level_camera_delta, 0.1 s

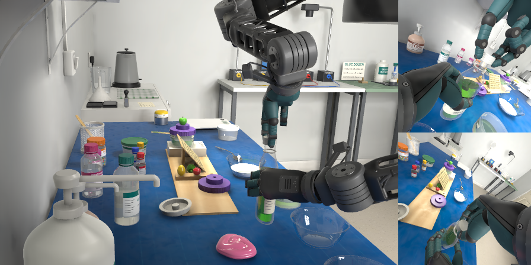R 167 238 883, 0 100 0, 7 0 100, 23, tips 15 24 124, 24 62 125, 6 61 125, -10 43 55. L 168 343 880, -9 46 88, 99 10 5, 33, tips 16 -23 124, 21 -71 125, 4 -71 125, -12 -70 121. Base. Camera 433, 1 25 97, 100 -3 0

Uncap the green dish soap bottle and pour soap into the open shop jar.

R500499499500500500485t501516496i499492497m500492497r500500500 L500500499500500500485t501465487i500518495m501513496r500503499 B500500500
